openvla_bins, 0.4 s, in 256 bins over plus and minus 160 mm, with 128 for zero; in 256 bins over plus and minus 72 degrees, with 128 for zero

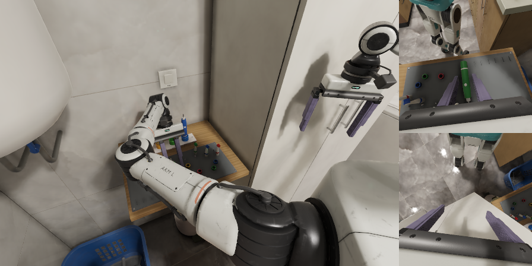R 397 -13 578, 1 77 64, -98 -13 16, 128. L -97 132 747, 22 96 20, -91 27 -31, 41. Base. Camera 631, 0 -77 -64

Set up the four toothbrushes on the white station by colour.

128 128 128 128 128 128 255 130 130 128 125 128 127 82 128 128 128
